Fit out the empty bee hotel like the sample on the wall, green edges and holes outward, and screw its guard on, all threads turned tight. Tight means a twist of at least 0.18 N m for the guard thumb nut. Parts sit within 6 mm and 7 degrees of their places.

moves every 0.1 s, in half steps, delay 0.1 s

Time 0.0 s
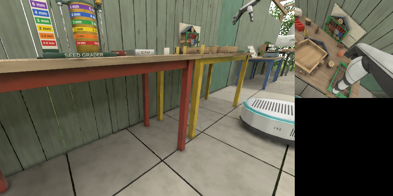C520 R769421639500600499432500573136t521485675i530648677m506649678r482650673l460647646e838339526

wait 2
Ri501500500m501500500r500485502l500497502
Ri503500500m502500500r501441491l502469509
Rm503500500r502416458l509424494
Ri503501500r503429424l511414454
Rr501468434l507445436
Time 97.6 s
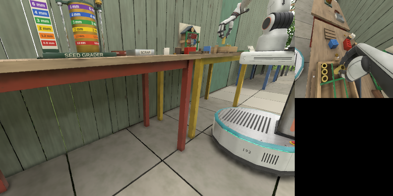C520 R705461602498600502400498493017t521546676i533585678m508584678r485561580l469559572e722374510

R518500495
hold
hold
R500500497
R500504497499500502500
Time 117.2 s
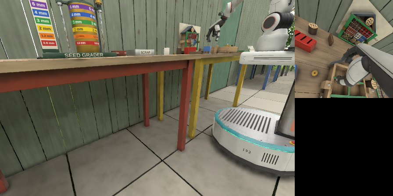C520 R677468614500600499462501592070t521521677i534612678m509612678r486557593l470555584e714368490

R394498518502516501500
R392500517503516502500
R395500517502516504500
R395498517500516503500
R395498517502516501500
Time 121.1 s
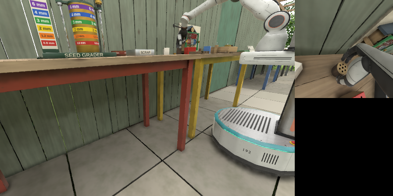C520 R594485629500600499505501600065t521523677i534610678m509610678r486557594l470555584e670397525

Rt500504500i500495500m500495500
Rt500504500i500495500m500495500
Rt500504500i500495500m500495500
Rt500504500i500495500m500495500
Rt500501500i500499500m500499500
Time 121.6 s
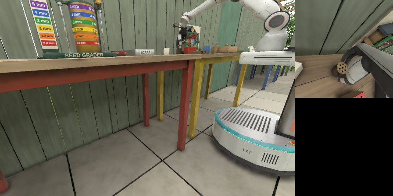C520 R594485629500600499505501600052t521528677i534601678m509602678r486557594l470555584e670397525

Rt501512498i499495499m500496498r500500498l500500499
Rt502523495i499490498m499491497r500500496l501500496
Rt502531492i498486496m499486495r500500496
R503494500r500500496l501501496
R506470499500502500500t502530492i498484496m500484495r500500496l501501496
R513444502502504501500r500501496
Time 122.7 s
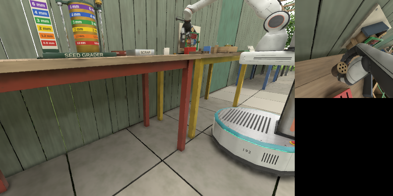C520 R607468631498600500519501598048t522531676i534600678m509601677r486558583l470557575e676390522

R609478516499536502500
R611486517500536500500r499502498l500501499
R613490516500538500500
R611496517500536500500
R612498515500536500500
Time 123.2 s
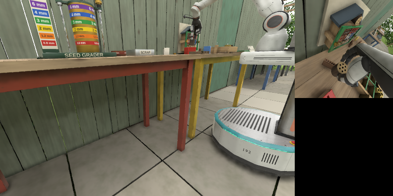C520 R633463635495600501548502588048t522531676i534600678m509601678r486559580l469559573e686384520

R612500515500538500500
R613500516500538500500
R613500516500538500500
R610498514500538500500
R610500514501536498500
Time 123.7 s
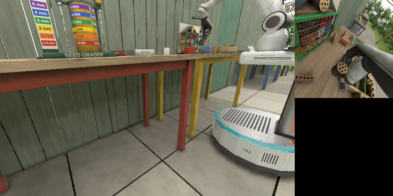C520 R665463640494600503577503564048t522531676i534600678m509601678r486560580l469559572e694382522

R604502515501534498500
R582508512500528500500t501530492m499485495r500501499
R560510508500522500500
R533508501501512498500
R511502498
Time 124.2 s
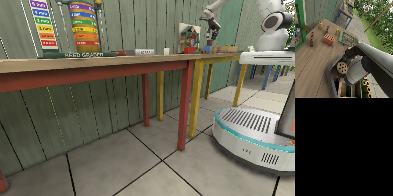C520 R689464643493600505592504540048t522531676i534600678m509601678r486560579l469559572e699383526

R501498498
hold
hold
hold
R500496497
R498496496
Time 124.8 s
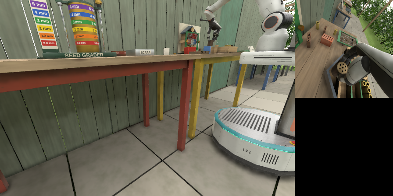C520 R690465643495600505592503538048t522531676i534600678m509601678r486561579l469559572e699384526

hold
hold
hold
R500510500498498499500
R500520500496496499500
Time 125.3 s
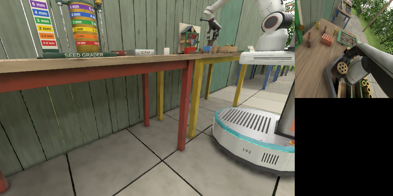C520 R690465643495600505592503539048t522531676i534600678m509601678r486561579l469559572e699383526

R500520500
R503510500
R503504495
R503502495
R500500497498500499500
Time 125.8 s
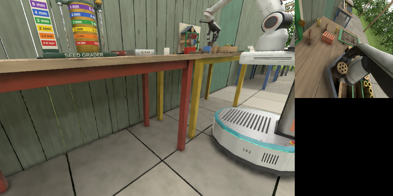C520 R690469643495600503592503540048t522531676i534600678m509601678r486561579l469559572e699384527

R497502500495500497500
R495504504493500493500
R497506505493500493500
hold
hold
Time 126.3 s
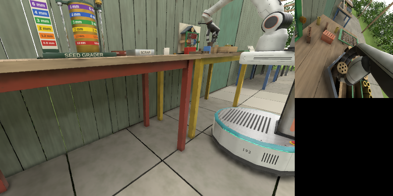C520 R689471644499600498592501540048t522531676i534600678m509601678r486561579l469559572e697388531

hold
R498516499
R498534499499500502500
R498542499
R501536498
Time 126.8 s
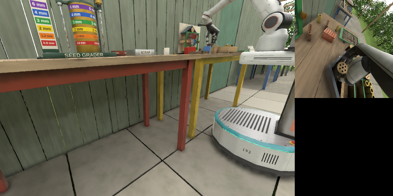C520 R689476644499600497592502540048t522531676i534600678m509601678r486561579l469559572e696389532

R501526498
R501516498
R501506498t500530493i498485497
hold
hold
Rt500515497i499492499m500492498
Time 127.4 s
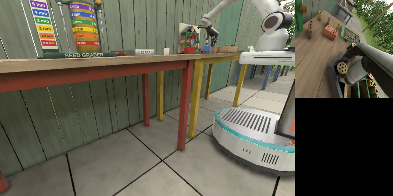C520 R689481644498600498592502540048t521531676i534600678m509601678r486561579l469559572e696390534

Rt501500500i500500499m500499500
Rt500499500i500501500m500501500
Rt500498500i500501500m500501500
Rt500498500i500502500m500502500
Rt500497500i500502500m500502500
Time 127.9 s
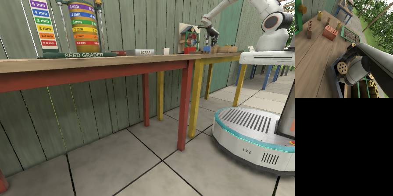C520 R689481644498600498592503540052t522529676i534603678m509603678r486561579l469559572e696390534

Rt500494500i500506499m500506499r500500504l501498504
Rt500494500i500504500m500505499r500498505l500498504
Rt500494500m500503500r500497510l501497508
Rl500499505
R500494497r500500505l501500505
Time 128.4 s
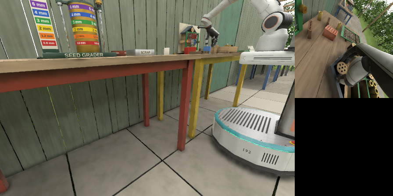C520 R689481644498600498592502540063t522524676i534608678m509609678r486558587l469556579e696390534

R500480497t500497501r500500503l501500502
R501470498t500500501r500500503l501500502
R501468498t500502500l500500502
R501478498t500503500r500499502l500500502
hold
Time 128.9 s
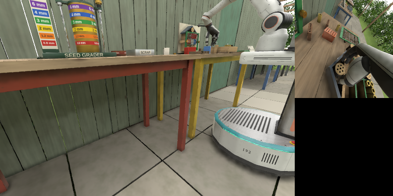C520 R689477644498600498592502540064t521522677i534608678m509609678r486558592l470556583e696389533

R501496498l501499501
hold
hold
R474488492500492500500t500496500i500505500m500504500
R446480484500484500500
R415480474501478498500
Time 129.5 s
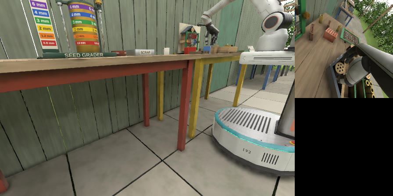C520 R686474643498600498590502543066t521523677i534610678m509611678r486557594l470555584e696388532

R402488470501472498500
R393492468502470501500
R393492468500470503500
R393496468499472502500
R393496468499470502500
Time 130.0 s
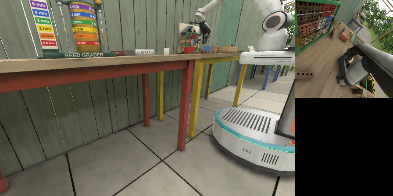C520 R658472636500600498576501565070t521521677i534613678m509612678r486557594l470555584e689386525

R394498469500470503500
R393498468500470503500
R393498468502472501500
R393498468500470503500
R393498468500470503500
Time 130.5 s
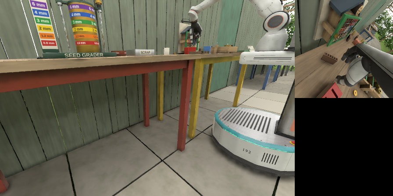C520 R629472628501600499555501583070t521521677i534613678m509612678r486557593l470555584e681387521

R396498471500470503500
R394498469500470503500
R397498469500472503500
R396498471500472503500
R398500472500472503500
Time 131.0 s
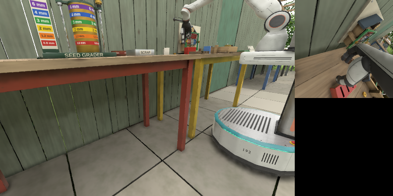C520 R600471619501600499530501595070t521521677i534613678m509612678r486557593l470555584e672391519

R399500470500470503500
R400500471500472503500
R404502474500474503500
R405506475500474503500
R410508475499474504500
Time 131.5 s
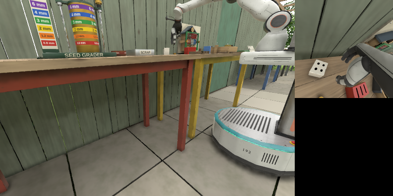C520 R572472612501600499504501600070t521521677i534613678m509612678r486557593l470555584e661400519

R419512477499476504500
R434518483500480503500
R452522488500486503500
R476514495
hold
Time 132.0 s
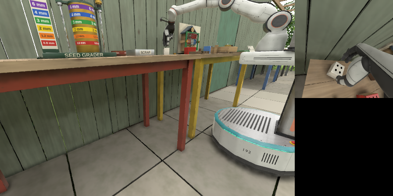C520 R554477607501600499486501599070t521521677i534613678m509612678r486557593l470555584e651412520

R503496502500500503500
hold
R504502501
R506514502499500502500
R505528503499498502500
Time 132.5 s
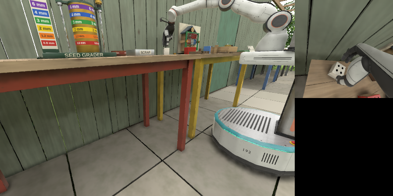C520 R553478607500600499486501599070t521521677i534613678m509612678r486557593l470555584e651413520

R505534503
R503530500
R503516500
hold
R503496500
